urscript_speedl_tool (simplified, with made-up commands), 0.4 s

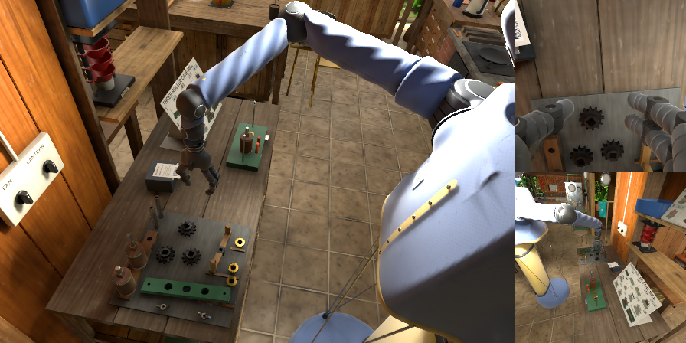R -150 944 809, 2 100 -2, 95 -3 -30, 65, tips 0 -45 176, 15 43 178, -15 43 178. Base. Camera 1116, 5 73 69, 100 -7 0

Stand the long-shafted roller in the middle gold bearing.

speedl(in_tool([-0.229, -0.082, -0.008, 0.00, 0.01, -0.01]), a=5)
rq_move(145)
set_thumb([0.000, 0.000, 0.000])
set_index([0.000, 0.000, 0.000])
set_middle([0.000, 0.000, 0.000])
set_base([0.000, 0.000, 0.000])
